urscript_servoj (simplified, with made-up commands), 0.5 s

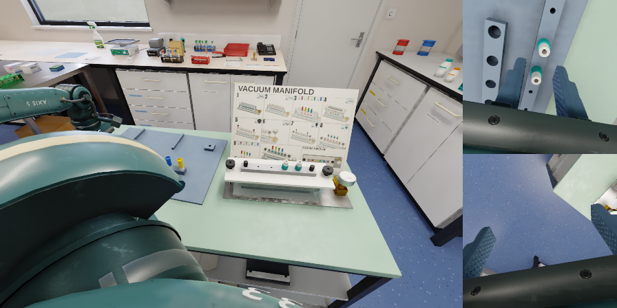R joints 151 25 -119 87 -38 97 -130, 397 -127 442, 0 0 -100, 0 100 0, 110. L joints 74 124 -95 86 -79 73 -94, 106 694 97, 0 -1 -100, -81 -58 1, 32. Torso joints 475. Base. Head 47 40. Camera 87 62 512, 52 56 -64, 74 -68 0
right: servoj([2.6320, 0.4441, -2.0833, 1.5176, -0.6600, 1.6991, -2.2613])
right: rq_move(0)
left: servoj([1.2881, 2.1656, -1.6572, 1.5083, -1.3828, 1.2709, -1.6420])
left: rq_move(180)
set_torso([0.475])
set_base([0.000, 0.000, 0.0000])
set_head([0.8268, 0.6994])

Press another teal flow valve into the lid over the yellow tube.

right: servoj([2.6327, 0.4444, -2.0834, 1.5186, -0.6601, 1.6991, -2.2609])
left: servoj([1.3331, 2.1154, -1.8159, 1.3606, -1.3430, 1.1655, -1.7803])
set_base([0.000, 0.000, -0.0001])
set_head([0.8245, 0.6989])
